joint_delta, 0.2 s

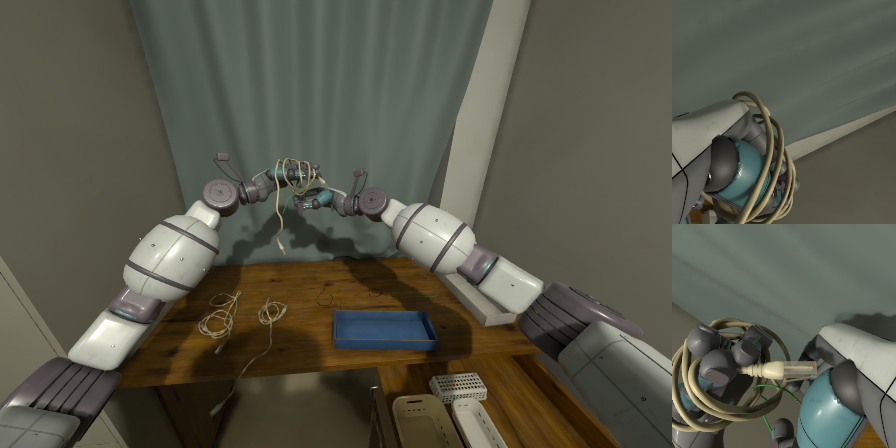R joints 90 28 -62 82 109 -30 52, 841 131 562, -22 97 -13, 97 22 -4, 20, tips 24 30 133, 25 86 135, 9 54 93. L joints 72 32 -27 92 100 -40 60, 824 63 662, -9 -98 15, -100 9 0, 0, tips 14 -50 154, 31 -58 153, 5 -64 155. Torso joints 519. Base. Head 0 23. Camera 180 0 769, 92 0 -39, 0 -100 0

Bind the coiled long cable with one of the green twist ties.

R453488544498539507458501t500500500i499499500m500500499 L501500500499500500500500t508483495i499506498m501507497 B500500500
